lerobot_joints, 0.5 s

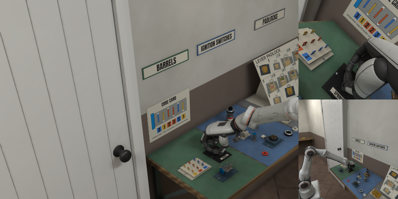R joints 1 12 112 54 29 -89, 677 94 11, 15 8 -98, 85 49 17, 0, tips 24 57 155, 27 75 157, 9 61 98, -14 58 87, -30 57 78. Torso joints 338. Base. Camera -526 939 1144, 79 -36 -49, -45 -89 -8
{"j1.pos": 1.4, "j2.pos": 12.2, "j3.pos": 112.3, "j4.pos": 53.9, "j5.pos": 29.5, "j6.pos": -89.0, "grip.pos": 0, "thumb_x.pos": 24.4, "thumb_y.pos": 56.9, "thumb_z.pos": 154.8, "index_x.pos": 27.2, "index_y.pos": 74.8, "index_z.pos": 157.0, "middle_x.pos": 9.4, "middle_y.pos": 61.5, "middle_z.pos": 97.6, "ring_x.pos": -13.9, "ring_y.pos": 57.6, "ring_z.pos": 87.0, "little_x.pos": -30.4, "little_y.pos": 56.6, "little_z.pos": 78.3, "t1.pos": 337.8, "forward.pos": 0.0, "left.pos": 0.0, "turn_left.pos": 0.0}

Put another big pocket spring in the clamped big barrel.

{"j1.pos": 1.5, "j2.pos": 11.8, "j3.pos": 111.8, "j4.pos": 52.1, "j5.pos": 30.1, "j6.pos": -87.5, "grip.pos": 0, "thumb_x.pos": 25.1, "thumb_y.pos": 60.1, "thumb_z.pos": 153.4, "index_x.pos": 27.6, "index_y.pos": 71.5, "index_z.pos": 155.4, "middle_x.pos": 9.3, "middle_y.pos": 62.5, "middle_z.pos": 95.9, "ring_x.pos": -13.9, "ring_y.pos": 58.0, "ring_z.pos": 85.2, "little_x.pos": -30.0, "little_y.pos": 57.3, "little_z.pos": 77.2, "t1.pos": 337.8, "forward.pos": 0.1, "left.pos": 0.0, "turn_left.pos": 0.0}
